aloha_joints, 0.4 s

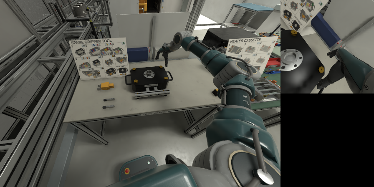R joints 82 55 -78 64 88 -57 -6, 689 -369 1001, -2 2 -100, 97 22 -1, 96, tips 15 -12 123, 23 105 125, 6 104 126, -10 40 65, -21 39 59. Torso joints 707. Base. Head -17 52. Camera 126 -27 1421, 59 -18 -79, -29 -96 0
[1.437, 0.957, -1.360, 1.109, 1.536, -0.994, -0.100, 1.00, 0.015, -0.012, 0.123, 0.023, 0.105, 0.125, 0.006, 0.104, 0.126, -0.010, 0.040, 0.065, -0.021, 0.039, 0.059, 0.707, 0.000, 0.000, 0.000, -0.295, 0.908]

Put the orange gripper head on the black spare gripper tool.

[1.454, 0.950, -1.404, 1.207, 1.462, -0.969, 0.060, 0.89, 0.015, 0.001, 0.124, 0.024, 0.097, 0.125, 0.006, 0.097, 0.125, -0.010, 0.040, 0.066, -0.022, 0.040, 0.059, 0.708, 0.000, 0.000, -0.001, -0.294, 0.908]
